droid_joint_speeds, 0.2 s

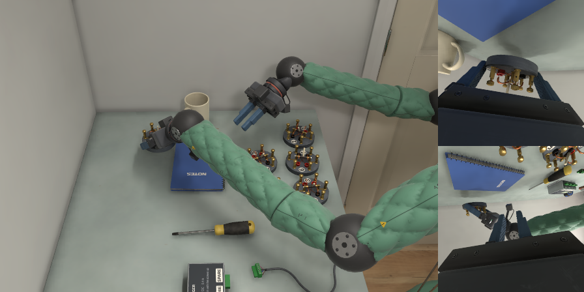R joints 29 0 -34 86 54 -59 -42, 812 237 949, 26 84 -47, -96 28 -1, 24. L joints 35 29 -26 73 40 -48 -3, 1023 358 877, 71 -20 -67, 27 96 0, 99. Torso joints 829. Camera 272 1132 1769, 43 -62 -66, -82 -57 0

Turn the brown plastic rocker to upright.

[0.00, 0.00, 0.00, 0.00, 0.00, 0.00, 0.00, 0.78, 0.26, -0.33, 0.09, -0.51, -0.78, 0.04, 0.68, 0.20, 0.000]
